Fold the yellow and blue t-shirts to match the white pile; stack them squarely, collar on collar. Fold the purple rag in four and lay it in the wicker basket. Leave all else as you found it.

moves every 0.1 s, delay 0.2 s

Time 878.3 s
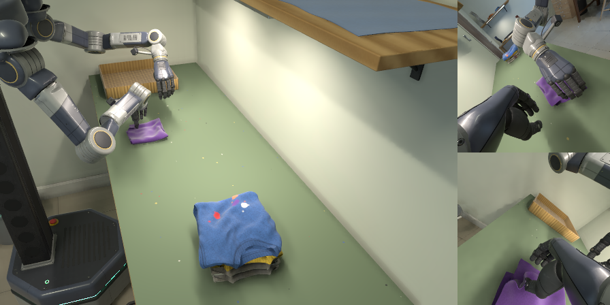C535 R406693586491599513470485594036t515521624i521573626m504573625r488573621l472575609e402655481 L432672610501600495473505596016t515469625i521438626m504437626r487437621l472435610e354631656

R494500499500500502500
R493500500499500502500
R493499501
R494499501500500501500
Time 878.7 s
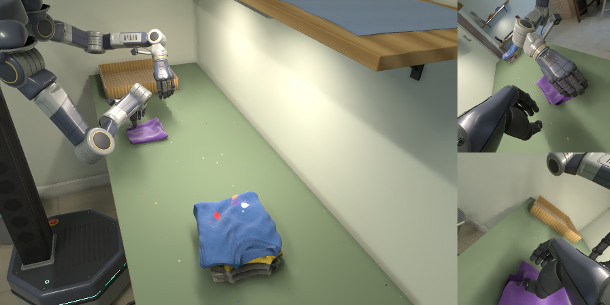C535 R404693585487598512470485594036t515521624i521573626m504573625r488573621l472575609e401655481 L432672610501600495473505596016t515469625i521438626m504437626r487437621l472435610e354631656

R494500501500500501500
R494500501
R494501501
R494502501
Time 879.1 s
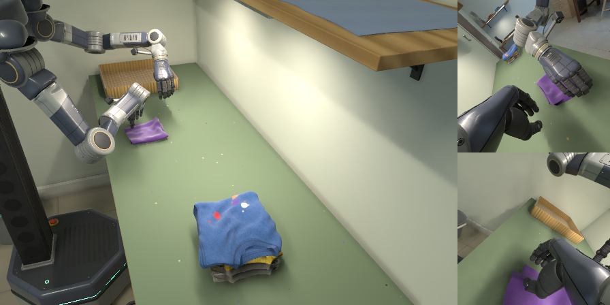C535 R401693586486598512470485594036t515521624i521573626m504573625r488573621l472575609e401655482 L432672610501600495473505596016t515469625i521438626m504437626r487437621l472435610e354631656

R495502500
R496502500
hold
hold
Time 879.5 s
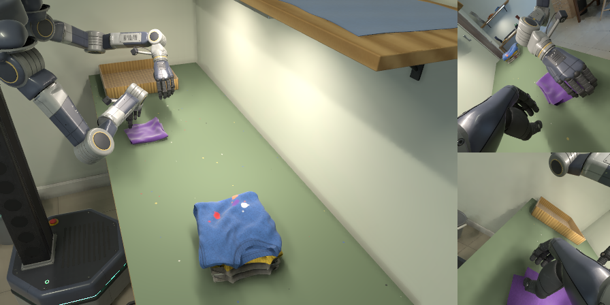C535 R399694587486598512470484594036t515521624i521573626m504573625r488573621l472575609e400656482 L432672610501600495473505596016t515469625i521438626m504437626r487437621l472435610e354631656

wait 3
R500500499
hold
R501500500
R502500500
R504500501t500500501
R505500501
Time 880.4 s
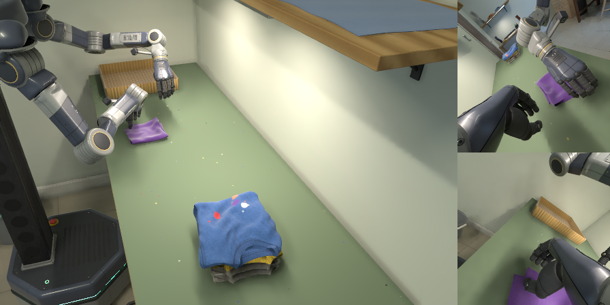C535 R400694587486598512470485594036t515521624i521573626m504573625r488573621l472575609e400656483 L432672610501600495473505596016t515469625i521438626m504437626r487437621l472435610e354631656

R505499501t499500501
R505500501
R504500501t498499500
R502500500
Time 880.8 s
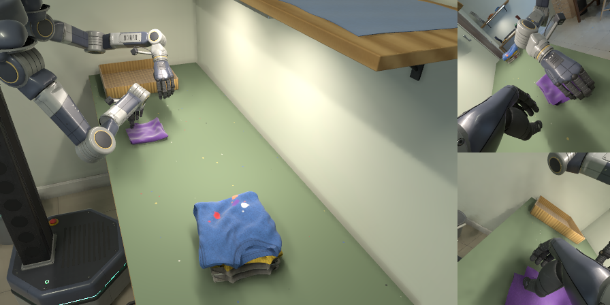C535 R402694588486598512470485594036t516522625i521573626m504573625r488573621l472575609e402655484 L432672610501600495473505596016t515469625i521438626m504437626r487437621l472435610e354631656

hold
Rt497499500
Rt497499499
R499499499 Lt500503500i500497500m500497500r500496500l501496500
R499494499t498498499 Lt500512500i500488500m500488500r500489500l501490500
R499487499500500499500 Lt500517500i500484500m500485500r500487500l499484500
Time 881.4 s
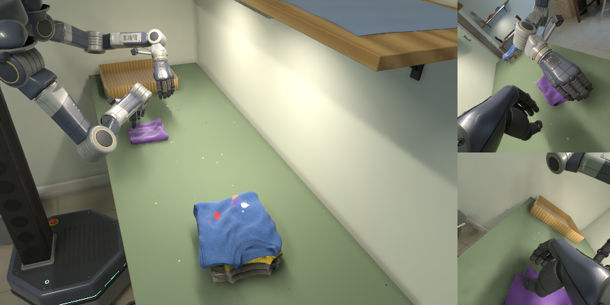C535 R403694588486598512470485594036t514522624i521573626m504573625r488573621l472575609e402655484 L432672610501600495473505596017t515469625i521437626m504437626r487436621l472434610e354631656

R499480498500500498500t501500500 L500498497m500487500r500488500l500487500
R498477496500500497500 L500498494r500492500l500493499
R499479491499501497500 L500499491r500496500
R501482484499502498500 L500500487501499500500
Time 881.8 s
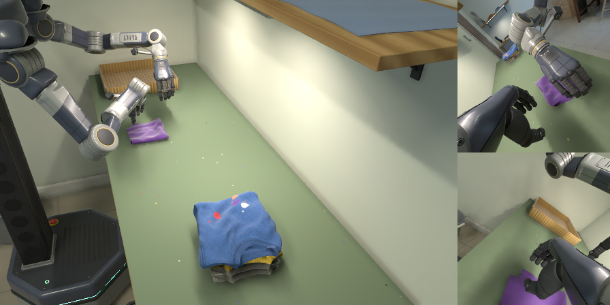C535 R403686587489599511470486594037t514521624i521573626m504573625r488573621l472575609e405653483 L432672609501600495473505596049t515485625i521422626m504421626r487422621l472419610e354631656

R502485473500503498500 L500501482e506498498
R504486463500503497500 L501501476501499500500
R505488456499503497500 L501501472501499500500
R507490452499503498500 L500502470501499500500
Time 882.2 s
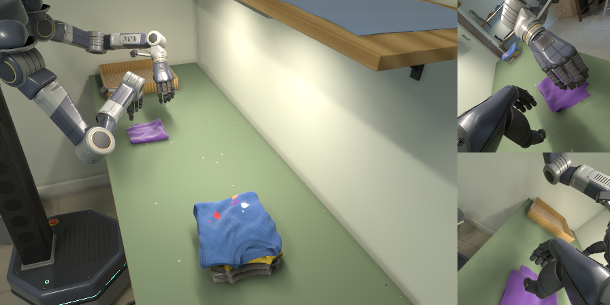C535 R404679576494599511474487596036t514521624i521573626m504573625r488573621l472575609e401652474 L433672601501600496471504596050t515486625i521421626m504421626r487420621l472418609e356631655

R507491451499503498500 L500503470501499500500
R507493452499502498500 L499503470501498500500e512499493
R508494455499502499500 L498503471501498500500
R508495459499503500500 L497504473501498500500
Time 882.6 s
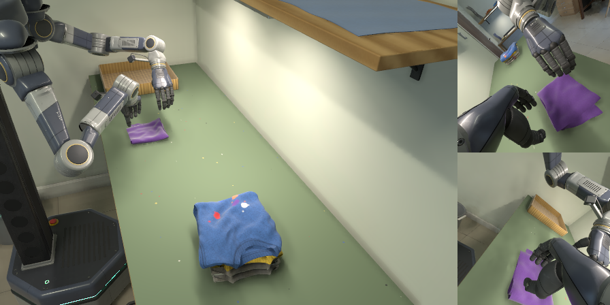C535 R408675555498599511478489597036t514521624i521573626m504573625r488573621l472575609e389653458 L433674588500600498469502595050t515486625i521421626m504421626r487420621l472418609e361632651

R508496460499504500500 L496507473501498501500
R509497460499503500500 L495508473502498500500
R509497460499503500500 L494509473502498500500
R509497460500504500500 L492511472501498500500e509502491
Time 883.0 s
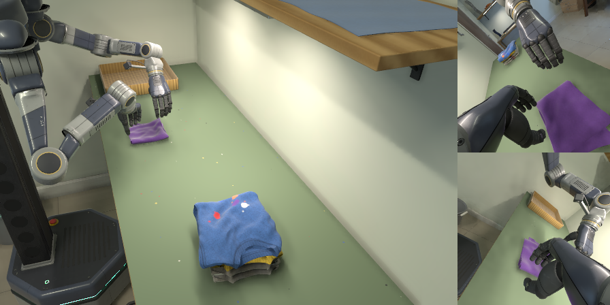C535 R412673537499599511483489598036t514521624i521573626m504573625r488573621l472575609e378651448 L432677576500600501467499594050t515486625i521421626m504421626r487420621l472418609e365633648

R510498461500503501500 L491513471501498500500
R510499462499503501500 L491513472501498500500
R508499469499503500500 L492511477
R505499478 L494507484501499500500
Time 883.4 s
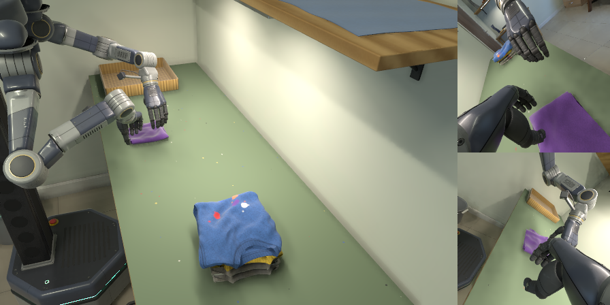C535 R416672519499599511488489599036t514521624i521573626m504573625r488573621l472575609e368648441 L428682563499600503464497593050t515486625i521421626m504421626r487420621l472418609e369635643

R502499489 L496503492
hold
R499500501500501500500
hold
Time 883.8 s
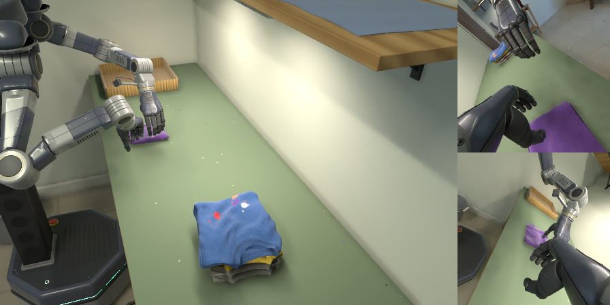C535 R418672513499599511490489599036t514521624i521573626m504573625r488573621l472575609e365646440 L427684559499600504463496593050t515486625i521421626m504421626r487420621l472418609e370636641

R499499501
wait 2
L499500501
R499499501
hold
R499500501
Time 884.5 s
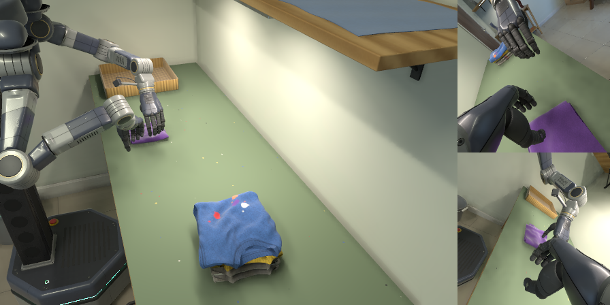C535 R418672513499599511490489599036t514521624i521573626m504573625r488573621l472575609e365647440 L427684559499600504463496593050t515486625i521421626m504421626r487420621l472418609e370636641

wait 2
L497504500t501496500i500502500m500501500r500502500l500502500
L495509500501501501500t501491499i500504499m500503499
L494512500502501501500t500496500i500502500m500502500
L494514500502501501500t500501500m500501500
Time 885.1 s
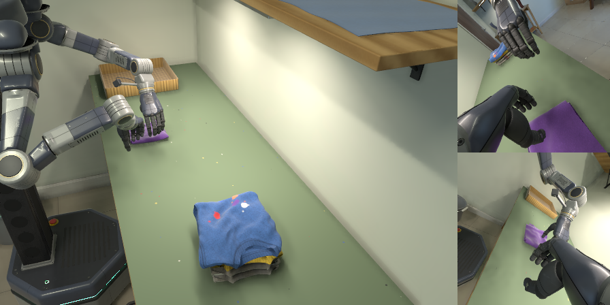C535 R418672513499599511490489599036t514521624i521573626m504573625r488573621l472575609e365647440 L426686559498600504463496593048t515484625i521422626m504421626r487421622l472419609e370637641

L496513500i500499500
L497511500i500499500
L498509500e500501499
L499508500
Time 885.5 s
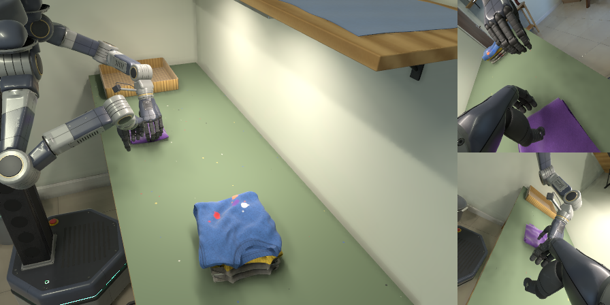C535 R418672513499599511490489599036t514521624i521573626m504573625r488573621l472575609e365647440 L424692559497600506464493593045t515483624i521423625m504423625r487422622l472420609e369639640

L499505500
hold
L499500501
hold
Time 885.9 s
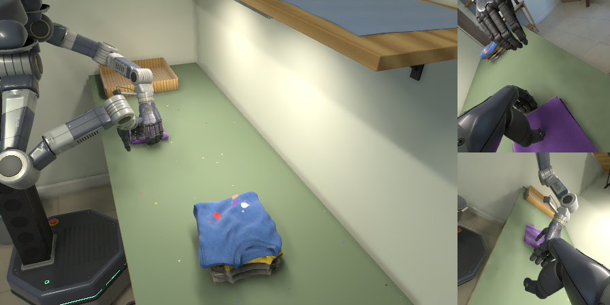C535 R418672513499599511490489599036t514521624i521573626m504573625r488573621l472575609e365647440 L424695559497600506464493593046t515483624i521423625m504423625r487422622l472420609e368639639

hold
L499500500501500500500t500495500i500505500m500505500r500505500l500506500
hold
Lt500495500i500505500m500505500r500505500l500506500
Lt500496500i500506500m500505500r500505500l500506500
Lt500496500i500506500m500505500r500505500l500506500
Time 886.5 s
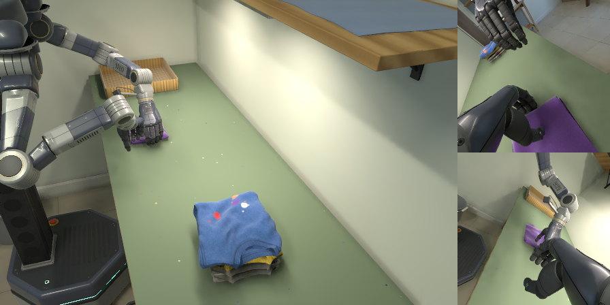C535 R418672513499599511490489599036t514521624i521573626m504573625r488573621l472575609e365647440 L424695558497600507464493593038t515479624i521425626m504427625r487426622l472426609e369639639

Lt500496500i500506500m500505500r500505500l500505500
Lt500496500i500506500m500505500r500505500l500505500
Lt500495500i500507500m500505500r500505500l500505500
Lt500495500i500507500m500506500r500505500l500505500
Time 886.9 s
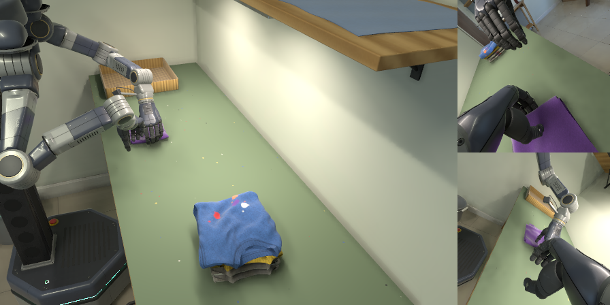C535 R418672513499599511490489599036t514521624i521573626m504573625r488573621l472575609e365647440 L424695559497600507464493593029t515475625i521431626m504433626r487432622l472432609e369639639

Lt500495500i500507500m500506500r500505500l500505500
Lt500495500i500507500m500506500r500505500l500505500
Lt500495500i500508500m500506500r500505500l500505500
Lt500494499i500508499m500506499r500505500l501505500
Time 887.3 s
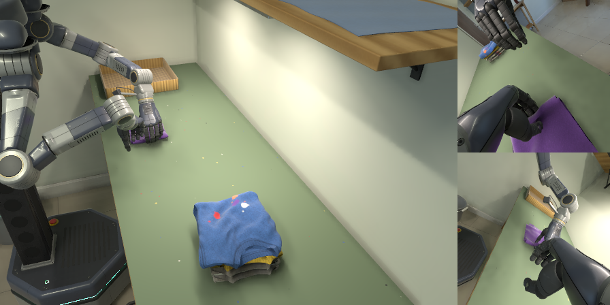C535 R418672513499599511490489599036t514521624i521573626m504573625r488573621l472575609e365647440 L424695559497600507464493593016t515470625i521439626m504440626r487439622l472439609e369639639

Lt500494500i500509499m500506500r500505500l501505500
Lt499494499i500508498m500506499r500505500l500505500
Lt499494500i500508498m500506499r500505500l500505500
Lt500493499m500507499r500506500l500505500
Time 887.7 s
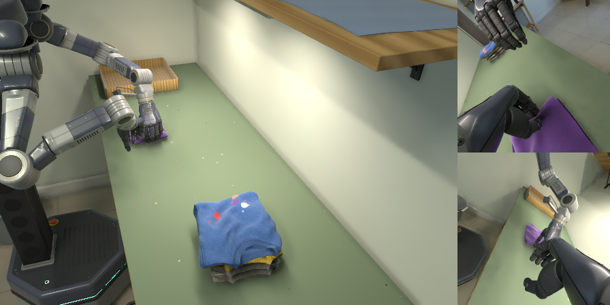C535 R418672513499599511490489599036t514521624i521573626m504573625r488573621l472575609e365647440 L424695558497600507464493593005t516466625i521446627m504445626r487445622l473445609e369639639

Lt500496499i500503499m500502499r500506500
Lt500490497i499506498m501504498
Lt501486496i499509497m501505497l500501500
Lt501484495m501506497
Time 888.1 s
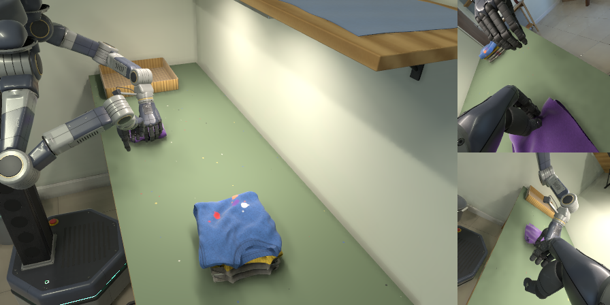C535 R418672513499599511490489599036t514521624i521573626m504573625r488573621l472575609e365647440 L424695558497600507464493593002t515465625i522448626m503448627r487451622l472450609e369639639

hold
hold
hold
L499498501t501479493i498511496m500507497
L499494501t502476491i498513495m500508497
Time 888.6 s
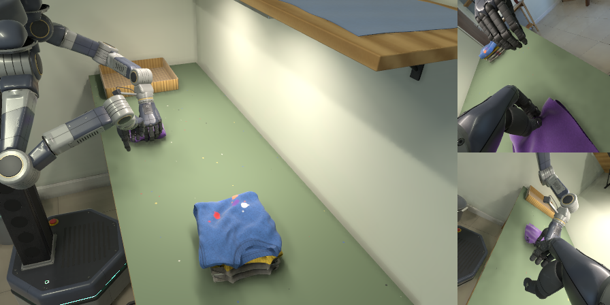C535 R418672513499599511490489599036t514521624i521573626m504573625r488573621l472575609e365647440 L424695559497600507464493593001t515464625i522449626m504448626r487452622l472451609e369639639

L499489502501500500500t502476491
L498486502i498514494m501507496
L498485502501500500500
L498485503502500501500
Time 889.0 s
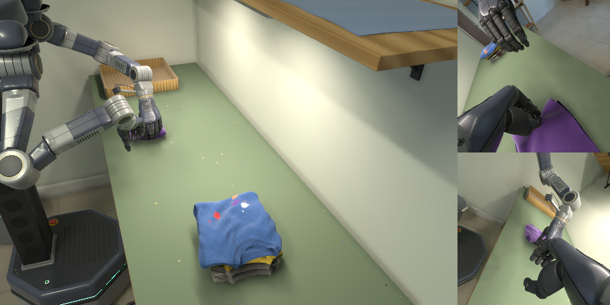C535 R418672513499599511490489599036t514521624i521573626m504573625r488573621l472575609e365647440 L424691559497600508464492593000t515464625i521449626m504450626r487453622l472451609e370637640

L498486504t503476491
L497486504
L498486505
L498487506e501492506
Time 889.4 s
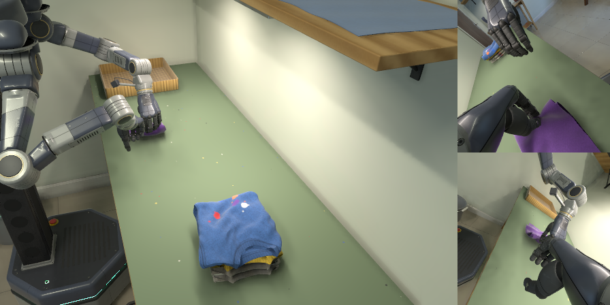C535 R418672513499599511490489599036t514521624i521573626m504573625r488573621l472575609e365647440 L423685561496599510465490593000t513463625i517448626m505449626r487453622l472451609e371634642

L497487507
L496487508
L496487508
L497488508
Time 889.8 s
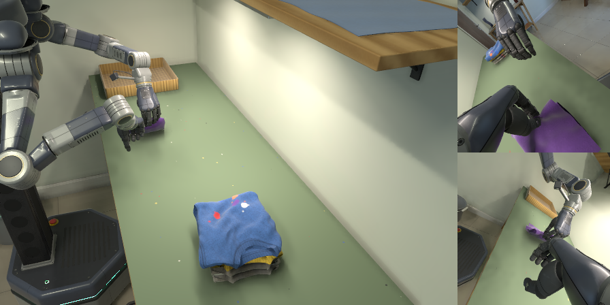C535 R418672513499599511490489599036t514521624i521573626m504573625r488573621l472575609e365647440 L423679564496599510465490593000t513463625i517448626m505449626r487453622l472451609e370631644

L497490507
L497493505
L498496502
hold
